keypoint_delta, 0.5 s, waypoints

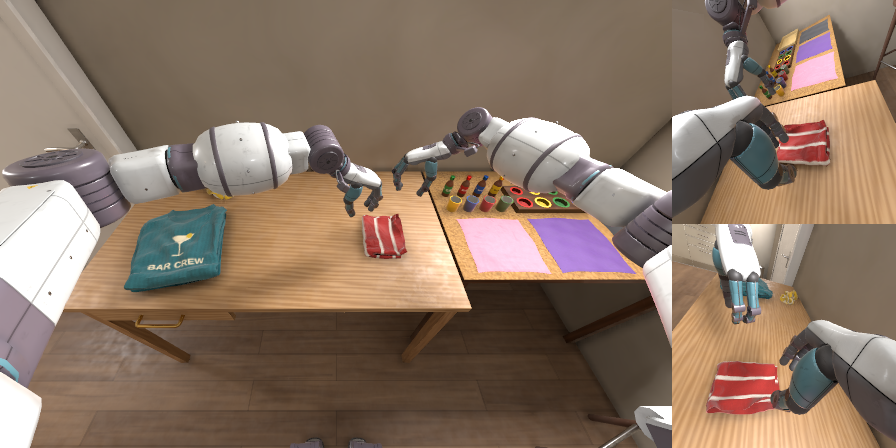R 249 540 639, -13 97 -18, -91 -4 42, 50, tips 22 23 153, 30 93 155, 6 93 155. L 77 530 532, -1 100 -1, -88 -1 -48, 44, tips 21 -26 153, 30 -90 155, 6 -91 155. Base. Head 0 49. Camera 1546, 0 75 66, 100 0 0

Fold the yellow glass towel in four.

R538491467415476450449475507t500500500i500500500m500499500 L318492539528502481481495540t500500500i500500500m500500500 B500500500
